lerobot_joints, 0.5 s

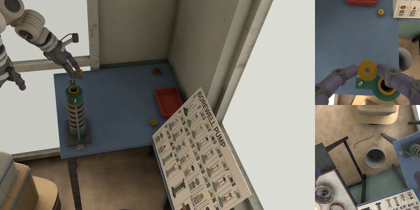R joints 169 -17 -144 65 -51 96 78, 339 -67 443, 0 0 -100, 0 100 0, 126, tips 0 -74 146, 0 74 147. L joints 155 19 -119 125 -73 20 -56, 394 246 290, 45 25 -86, 49 -87 1, 22, tips 0 20 146, 0 -19 146. Torso joints 417. Base. Camera 717 -531 1080, -3 67 -75, 98 18 11
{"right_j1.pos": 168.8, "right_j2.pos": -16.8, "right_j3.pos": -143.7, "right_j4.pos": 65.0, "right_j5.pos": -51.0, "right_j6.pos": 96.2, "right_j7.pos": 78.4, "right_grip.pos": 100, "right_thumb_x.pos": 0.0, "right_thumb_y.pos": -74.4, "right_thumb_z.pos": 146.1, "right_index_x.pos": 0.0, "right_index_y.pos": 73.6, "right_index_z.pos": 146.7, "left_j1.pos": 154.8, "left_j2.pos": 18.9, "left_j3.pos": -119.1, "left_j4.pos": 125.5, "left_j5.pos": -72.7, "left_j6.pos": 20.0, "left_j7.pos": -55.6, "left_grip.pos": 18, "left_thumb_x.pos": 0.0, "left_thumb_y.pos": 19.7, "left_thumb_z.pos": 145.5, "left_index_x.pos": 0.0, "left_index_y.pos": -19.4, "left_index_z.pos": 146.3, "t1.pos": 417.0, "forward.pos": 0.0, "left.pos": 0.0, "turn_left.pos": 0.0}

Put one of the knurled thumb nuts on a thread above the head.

{"right_j1.pos": 168.8, "right_j2.pos": -16.7, "right_j3.pos": -143.5, "right_j4.pos": 65.1, "right_j5.pos": -51.1, "right_j6.pos": 96.0, "right_j7.pos": 78.4, "right_grip.pos": 100, "right_thumb_x.pos": 0.0, "right_thumb_y.pos": -74.4, "right_thumb_z.pos": 146.1, "right_index_x.pos": 0.0, "right_index_y.pos": 73.6, "right_index_z.pos": 146.8, "left_j1.pos": 154.8, "left_j2.pos": 16.4, "left_j3.pos": -117.7, "left_j4.pos": 130.4, "left_j5.pos": -72.5, "left_j6.pos": 22.4, "left_j7.pos": -43.0, "left_grip.pos": 6, "left_thumb_x.pos": 0.0, "left_thumb_y.pos": 14.2, "left_thumb_z.pos": 144.0, "left_index_x.pos": 0.0, "left_index_y.pos": -10.9, "left_index_z.pos": 143.8, "t1.pos": 417.1, "forward.pos": 0.0, "left.pos": 0.0, "turn_left.pos": 0.0}
